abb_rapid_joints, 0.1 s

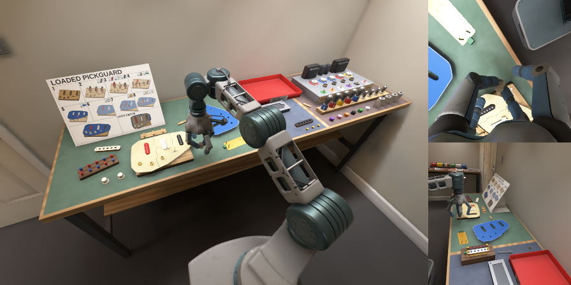R joints 63 -82 54 37 -70 90 -18, 548 78 76, -3 -1 -100, -31 95 0, 11, tips 0 -15 157, 48 0 157, 0 15 156, -61 0 158. Torso joints 473. Base. Head -13 47. Camera 18 145 646, 67 -16 -73, -23 -97 0
MoveAbsJ [62.6,-82.5,54.3,37.4,-70.4,89.7,-17.7], vmax, fine, tool0;
g_MoveTo 11.2;
Set_thumb [0.0,-14.9,156.8];
Set_index [47.6,0.0,157.5];
Set_middle [0.0,15.3,156.5];
Set_ring [-60.6,0.0,158.3];
Set_torso [473.2];
Set_base [0.0,0.0,0.0];
Set_head [-13.2,46.6];

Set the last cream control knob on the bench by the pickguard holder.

MoveAbsJ [72.2,-91.0,65.5,24.5,-74.1,89.7,-14.1], vmax, fine, tool0;
g_MoveTo 0.0;
Set_thumb [0.0,9.3,141.7];
Set_index [47.5,0.0,157.6];
Set_middle [0.0,-23.2,127.3];
Set_ring [-60.5,0.0,158.4];
